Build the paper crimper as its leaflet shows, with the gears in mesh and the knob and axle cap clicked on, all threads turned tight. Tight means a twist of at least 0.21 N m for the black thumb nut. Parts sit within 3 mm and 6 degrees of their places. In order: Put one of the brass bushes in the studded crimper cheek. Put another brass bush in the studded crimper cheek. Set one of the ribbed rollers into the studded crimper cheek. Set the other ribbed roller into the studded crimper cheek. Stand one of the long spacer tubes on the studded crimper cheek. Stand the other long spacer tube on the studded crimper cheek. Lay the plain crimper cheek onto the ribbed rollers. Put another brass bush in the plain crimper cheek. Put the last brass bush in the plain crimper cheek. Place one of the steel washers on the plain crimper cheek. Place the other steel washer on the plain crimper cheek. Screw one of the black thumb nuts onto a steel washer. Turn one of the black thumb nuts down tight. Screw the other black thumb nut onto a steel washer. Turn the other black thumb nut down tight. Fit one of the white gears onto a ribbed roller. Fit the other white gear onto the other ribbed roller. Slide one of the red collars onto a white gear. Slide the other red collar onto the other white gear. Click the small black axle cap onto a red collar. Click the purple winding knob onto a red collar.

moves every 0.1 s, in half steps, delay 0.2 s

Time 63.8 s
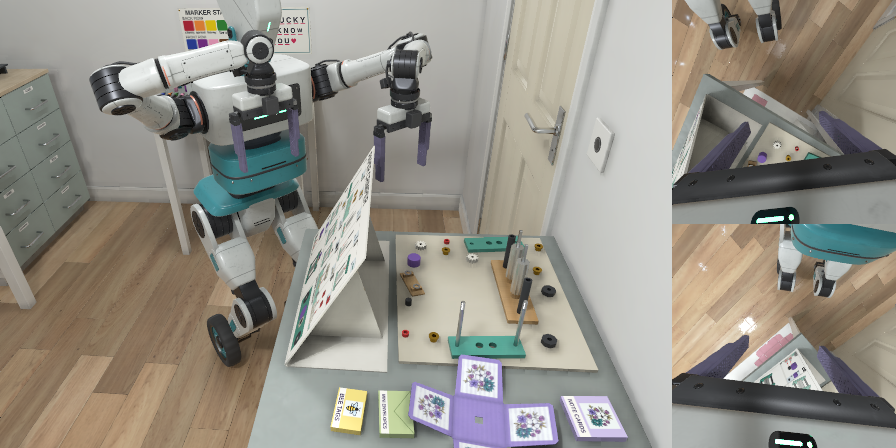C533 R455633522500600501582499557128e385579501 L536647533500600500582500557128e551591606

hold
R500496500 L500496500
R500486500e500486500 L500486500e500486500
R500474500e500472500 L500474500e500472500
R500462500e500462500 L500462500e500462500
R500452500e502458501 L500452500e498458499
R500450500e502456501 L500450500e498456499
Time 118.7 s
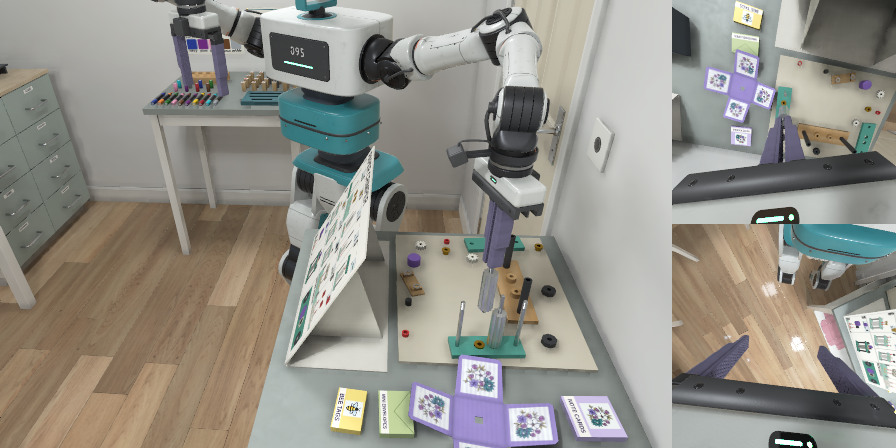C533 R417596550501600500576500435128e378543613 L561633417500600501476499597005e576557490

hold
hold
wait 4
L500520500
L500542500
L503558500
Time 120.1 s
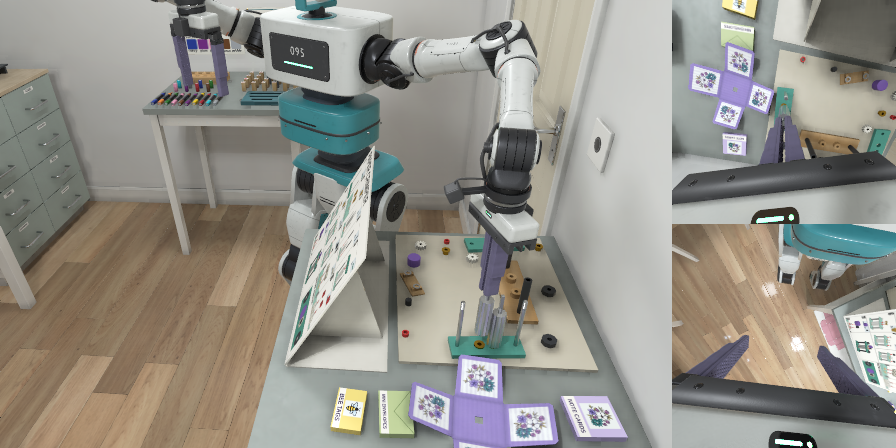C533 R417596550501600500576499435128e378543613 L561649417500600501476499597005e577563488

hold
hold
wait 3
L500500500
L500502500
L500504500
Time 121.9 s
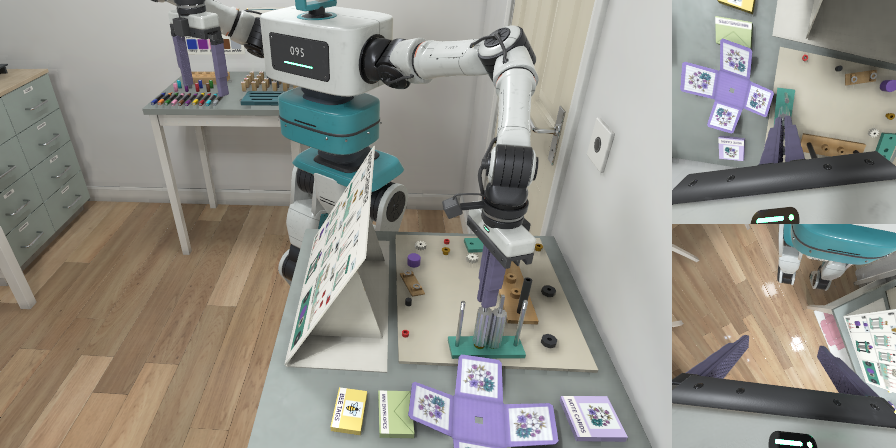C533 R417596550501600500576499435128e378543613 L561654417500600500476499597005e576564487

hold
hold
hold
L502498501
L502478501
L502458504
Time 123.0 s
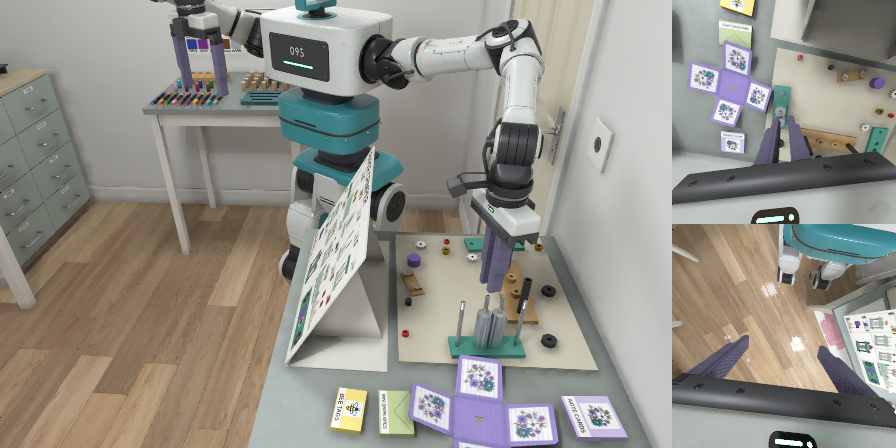C533 R417596550501600500576499435128e378543613 L564643423500600500476500597015e584560495

L536500570e525450556
L545510587
L551518597
L551522600
L549528598
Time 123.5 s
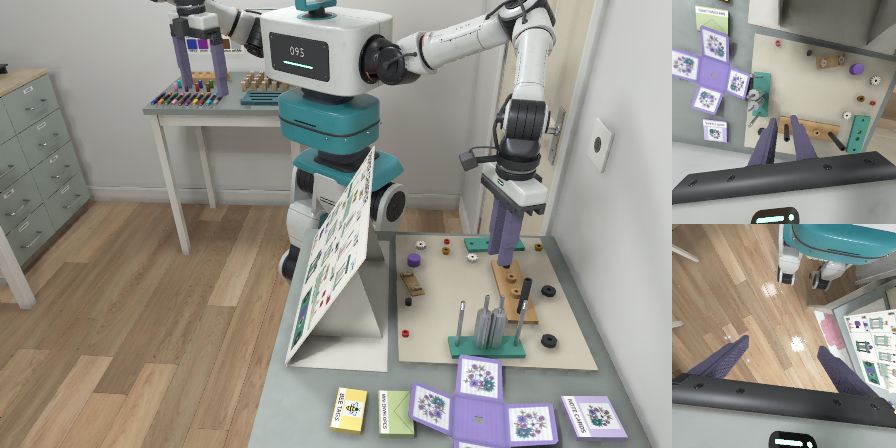C533 R417596550501600500576499435128e378543613 L574644444499600499476501597030e591547512

L548530597
L547532592
L545532587
L536526570
L524518547
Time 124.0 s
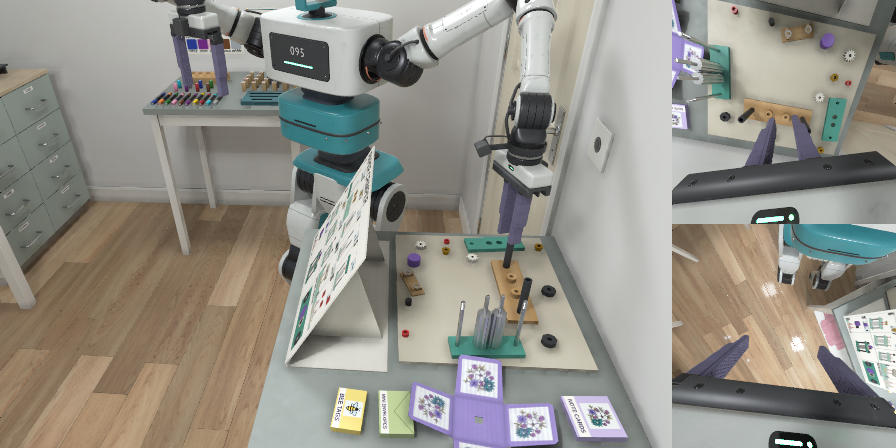C533 R417596550501600500576499435128e378543613 L587652469499600499476501597030e595539529

L514510527
L507506513
hold
hold
hold
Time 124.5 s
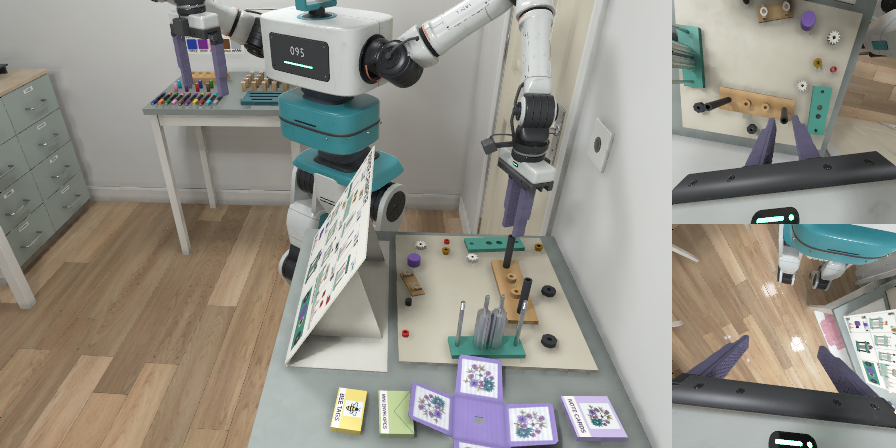C533 R417596550501600500576499435128e378543613 L591655477499600500476500597030e595538534

hold
hold
L501516498
L501534498
L501542498
L500538500
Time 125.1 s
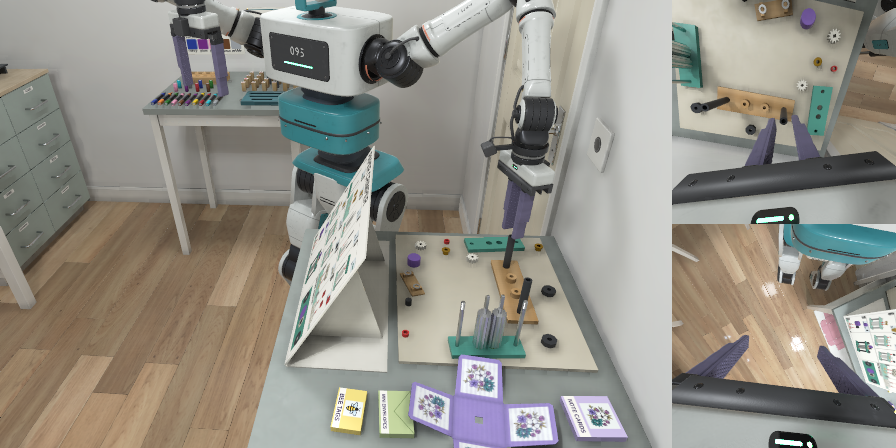C533 R417596550501600500576499435128e378543613 L591660477499600500476500597030e596540531

L500524500
hold
hold
L500500500500500500479
hold
hold
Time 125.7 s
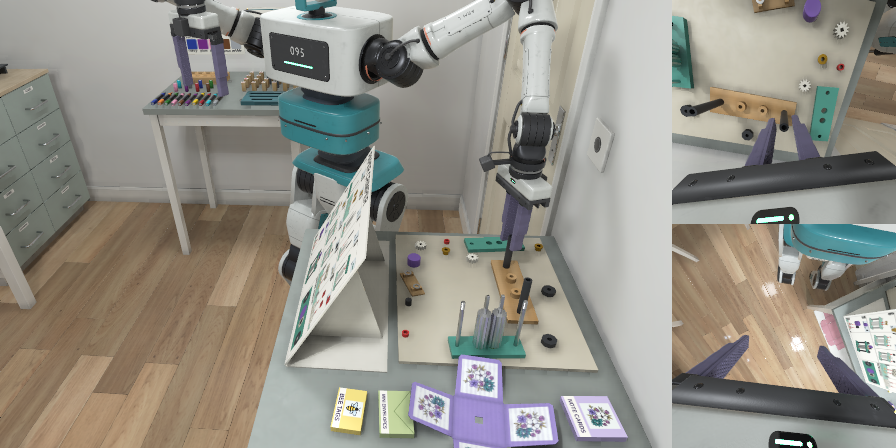C533 R417596550501600500576499435128e378543613 L591664476500600500476500597030e596542528

hold
hold
hold
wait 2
L499478502
L498456499
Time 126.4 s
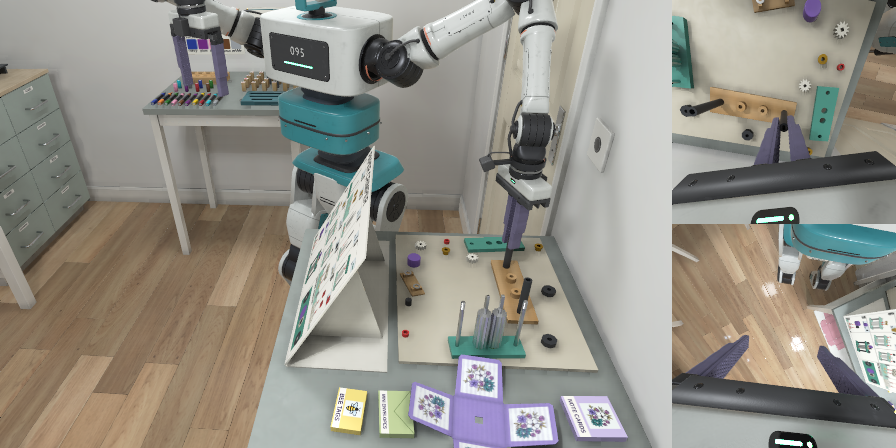C533 R417596550501600500576499435128e378543613 L591664477499600500476500597014e596542528

L497440482
L493434461
L486436438502502501500
L484440421500504500500
L482446411500504500500
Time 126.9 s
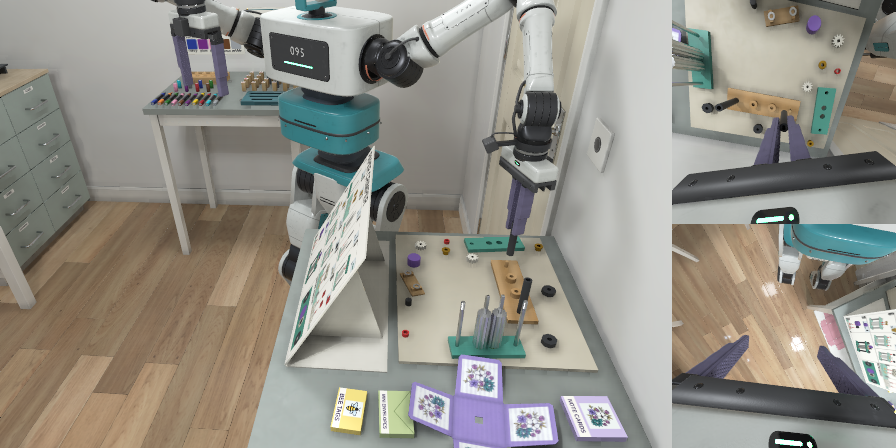C533 R417596550501600500576499435128e378543613 L589649469499600500476500597014e595539530

L480448407500504500500
L479452404500504500500
L478456403498504499500
L479458401498504499500
L479460401498504499500
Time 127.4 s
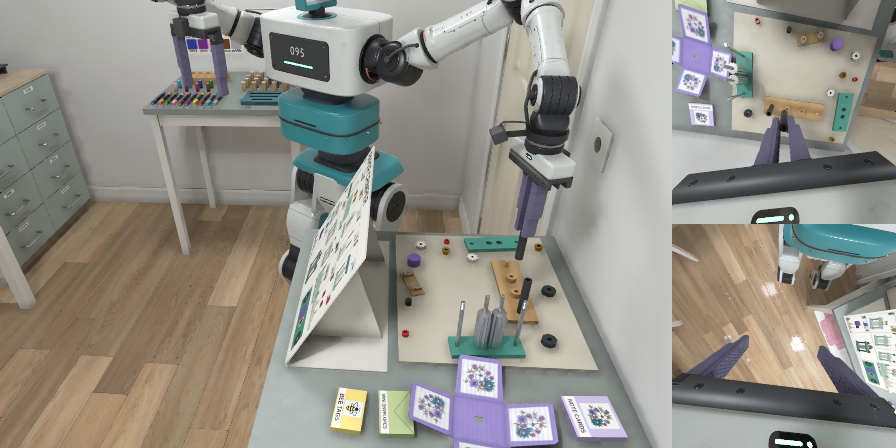C533 R417596550500600500576499435128e378543613 L583634441500600501481499598014e592546514

L480466413497504500500
L484472423497504500500
L487476436
L490482451
L491488467
